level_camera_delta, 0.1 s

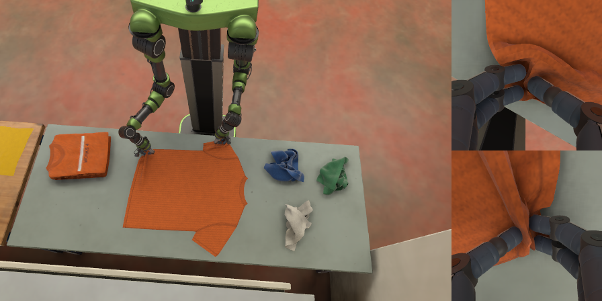R -456 1784 773, 0 100 -1, -95 0 31, 7, tips 0 -12 143, 12 10 144, -12 12 145. L 3 1784 849, 0 100 -1, -88 -1 -48, 2, tips 0 10 142, 12 -10 144, -12 -10 144. Base. Camera 2599, 1 91 40, 100 -2 0

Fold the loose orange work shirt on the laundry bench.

R500503500501500500512t500493502i500508503m500507502 L500503501500500500517t500510503i500491503m500491503
